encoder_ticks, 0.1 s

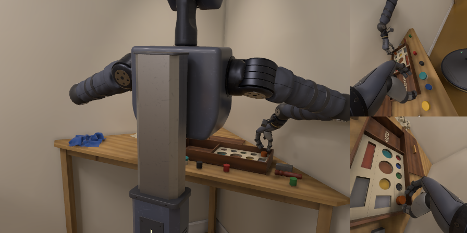R joints 63 50 -84 94 72 -39 -16, 569 -184 73, 14 -9 -99, 52 85 -1, 28, tips 14 25 124, 24 68 125, 6 69 125, -10 42 58, -22 41 53. L joints 22 67 -25 129 93 -71 -35, 367 215 193, 0 0 -100, -18 98 0, 46, tips 15 -16 124, 23 -77 126, 6 -77 125, -10 -40 66, -21 -39 60. Torso joints 748. Base. Camera -849 -402 550, 87 42 -24, 44 -90 1
2766,2612,1089,3115,2862,1609,1863,28,14,25,124,24,68,125,6,69,125,-10,42,58,-22,41,53,2301,2814,1761,3511,3109,1240,1648,46,15,-16,124,23,-77,126,6,-77,125,-10,-40,66,-21,-39,60,748,0,0,2048

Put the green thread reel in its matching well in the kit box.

2782,2640,1100,3155,2864,1583,1881,29,14,25,124,24,68,125,6,70,125,-10,42,62,-21,38,57,2301,2814,1760,3512,3109,1240,1648,46,15,-16,124,23,-77,125,6,-77,125,-10,-40,66,-21,-39,60,748,0,0,2048
